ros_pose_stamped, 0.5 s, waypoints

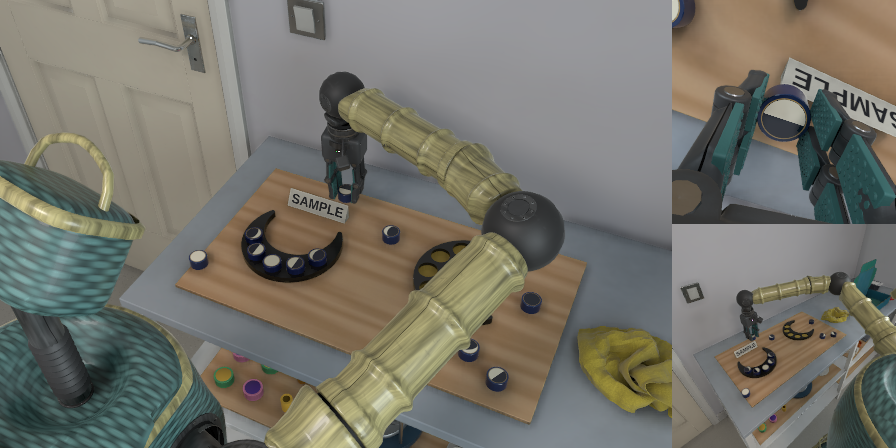R 786 3 87, 1 0 -100, -13 99 0, 35. Camera -243 -537 1090, 63 35 -69, 45 -89 -4
pose: {position: {x: 0.7861, y: 0.0034, z: 0.0868}, orientation: {x: -0.064, y: 0.998, z: 0.001, w: 0.007}}
gripper: {position: 0.0346}

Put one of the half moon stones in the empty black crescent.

pose: {position: {x: 0.7514, y: -0.1877, z: 0.0804}, orientation: {x: -0.090, y: 0.996, z: -0.003, w: 0.002}}
gripper: {position: 0.0300}
